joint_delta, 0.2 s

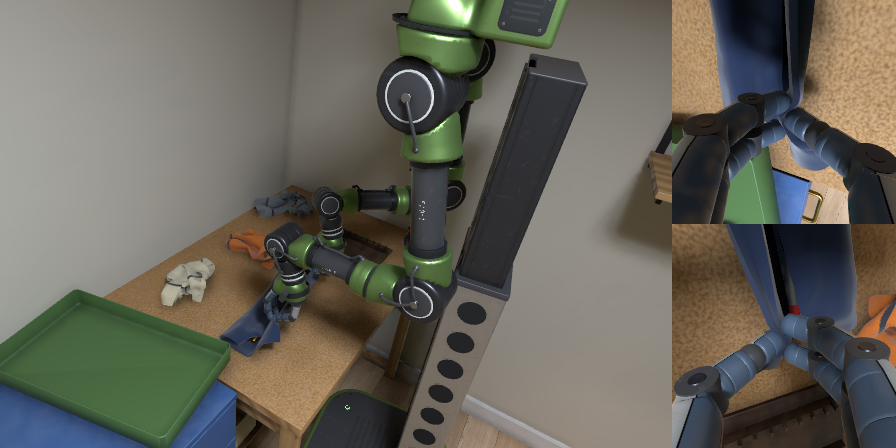R joints -36 -14 104 14 -104 45, 326 -54 112, 34 -5 -94, 93 -13 35, 0, tips 0 -8 146, 12 7 147, -12 7 147. L joints -10 -20 109 1 -108 3, 333 175 112, 34 -5 -94, -93 13 -34, 0, tips 0 9 145, 12 -5 147, -12 -5 147. Torso joints 816. Base. Camera -36 956 939, 25 -81 -52, -92 -37 13

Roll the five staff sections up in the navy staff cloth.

R514511503487494486500t500526485i500480490m500479489 L501516501498497499500t500478488i500521489m500518491 B500500500
